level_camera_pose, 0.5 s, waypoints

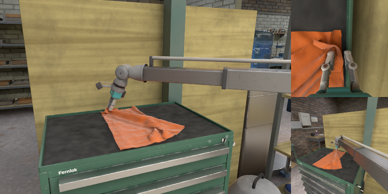R -174 317 1029, -40 91 15, -38 -31 87, 18. Camera 1306, 0 25 97, 100 0 0
R457579507460591515462469587018

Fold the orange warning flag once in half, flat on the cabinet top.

R457566507
